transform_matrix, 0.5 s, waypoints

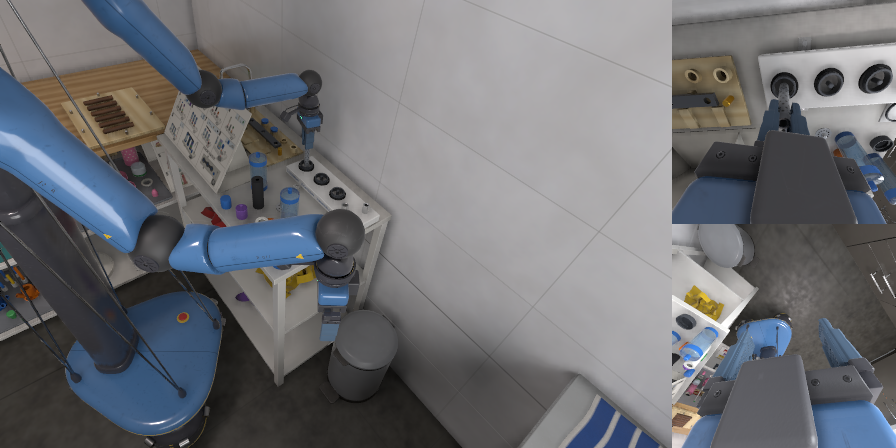R 591 -300 270, 0 0 -100, 0 -100 0, 94. L 552 443 134, 2 1 -100, 37 -93 -1, 17. Base. Camera 523 -698 931, 10 69 -72, 99 -4 11
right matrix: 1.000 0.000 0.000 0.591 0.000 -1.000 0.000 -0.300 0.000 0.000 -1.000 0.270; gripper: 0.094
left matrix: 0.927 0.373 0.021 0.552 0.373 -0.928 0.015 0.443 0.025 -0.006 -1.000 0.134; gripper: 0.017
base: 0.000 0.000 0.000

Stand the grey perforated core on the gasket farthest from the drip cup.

left matrix: 0.927 0.373 0.022 0.551 0.373 -0.928 0.016 0.443 0.026 -0.006 -1.000 0.126; gripper: 0.032
